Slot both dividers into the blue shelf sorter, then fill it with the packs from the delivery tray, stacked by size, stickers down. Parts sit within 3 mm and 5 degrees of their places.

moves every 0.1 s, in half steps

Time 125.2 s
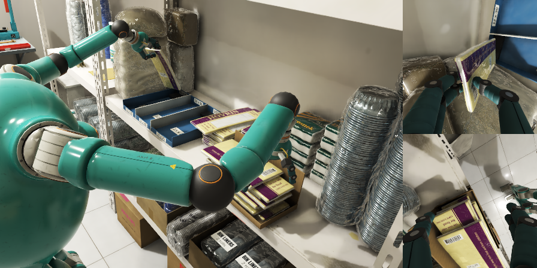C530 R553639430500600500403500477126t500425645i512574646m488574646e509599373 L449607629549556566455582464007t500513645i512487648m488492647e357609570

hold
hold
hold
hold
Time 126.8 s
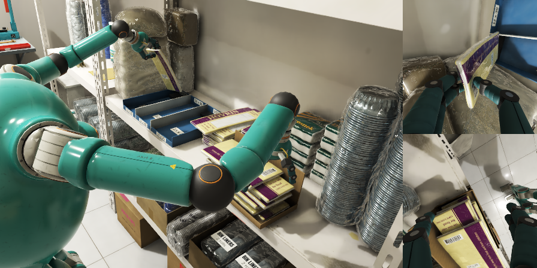C530 R553639430500600500403500477126t500425645i512574646m488574646e509599373 L449607629549556566455582464008t500514645i512488648m488491647e357609570

L499500501
L496502504501504499500
L492504509500508500500
L489504512500510500500
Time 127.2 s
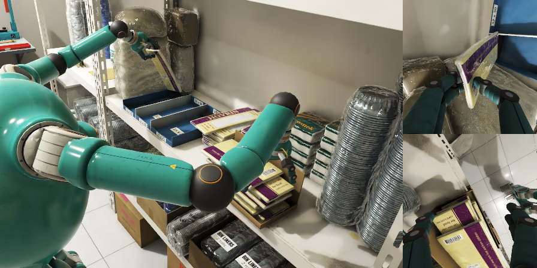C530 R553639430500600500403500477126t500425645i512574646m488574646e509599373 L448608631552556564453582466008t500514645i512488648m488491647e355609570

L488504513500512497500
L486508515500512497500
L486506515500512500500
L486508515500512500500
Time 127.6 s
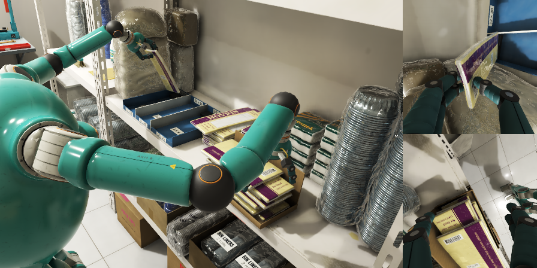C530 R553639430500600500403500477126t500425645i512574646m488574646e509599373 L445609634557556559451582470008t500514645i512488648m488491647e351609570

L489518512501510499500
L490530510501508499500
L494542506
L494552500500502500500
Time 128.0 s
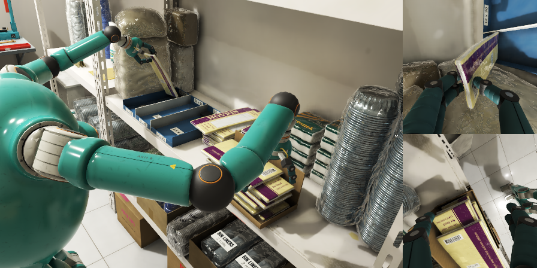C530 R553639430500600500403500477126t500425645i512574646m488574646e509599373 L444617636560556557450582473008t500514645i512488648m488491647e348612569

L490560488500502503500
L481560476500500506500
L469560465500500506500
L461564454500500508500e442508486
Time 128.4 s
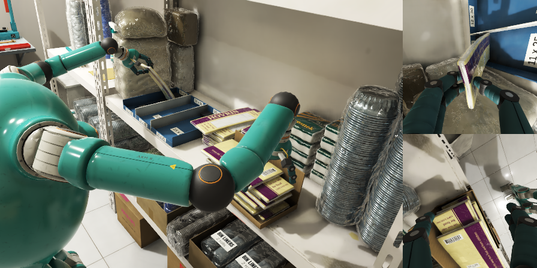C530 R553639430500600500403500477126t500425645i512574646m488574646e509599373 L438629630559558557446580474007t500514645i512488647m488492647e341617567

L458574449499500513500
L460580449500500514500
L466584454500500514500
L472582460499500513500
